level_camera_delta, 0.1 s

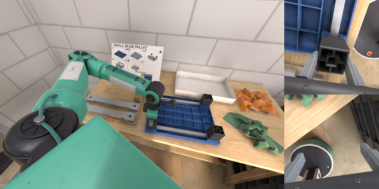R 604 379 75, 0 100 0, 78 0 -63, 110. L 52 529 327, 0 100 0, -19 0 -98, 49. Base. Head 39 46. Camera 1424, 0 72 70, 100 0 0

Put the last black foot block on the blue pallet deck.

R500500500 L500506500500500500490 B500500500
